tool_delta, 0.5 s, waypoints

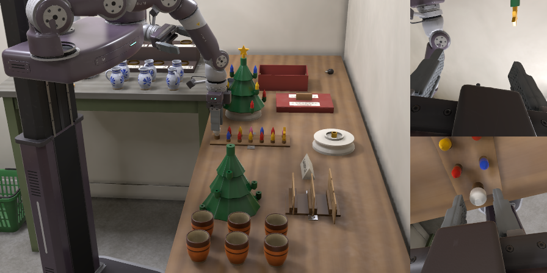R 19 746 1684, -1 100 0, -21 0 -98, 40. L -86 539 1939, 79 7 -60, 59 -32 74, 94. Base. Camera 805, -1 42 91, 100 3 0

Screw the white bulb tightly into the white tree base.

R500500517500501501500 L500500500500500500500
